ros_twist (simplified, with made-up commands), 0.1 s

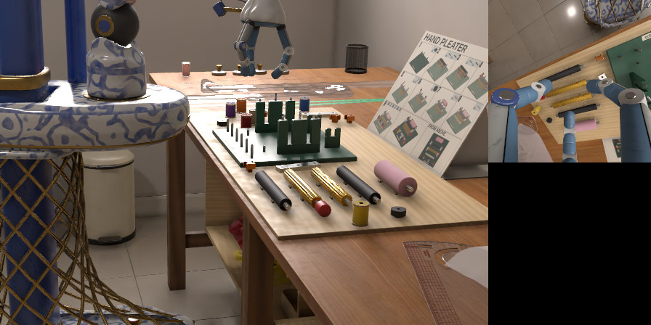R 384 -288 1043, -8 -16 -98, 66 73 -17, 55, tips 0 -36 147, 31 17 146, -31 17 146. Base. Camera 325 -1908 1338, 2 96 -29, 100 -2 2

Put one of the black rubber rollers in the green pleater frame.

twist: {linear: {x: 0.068, y: -0.130, z: -0.298}, angular: {x: 0.20, y: -0.16, z: -1.01}}
gripper: {position: 0.056}
thumb: {thumb_x: 0.000, thumb_y: 0.000, thumb_z: 0.000}
index: {index_x: 0.000, index_y: 0.000, index_z: 0.000}
middle: {middle_x: 0.000, middle_y: 0.000, middle_z: 0.000}
cmd_vel: {linear: {x: 0.000, y: 0.000}, angular: {z: 0.00}}
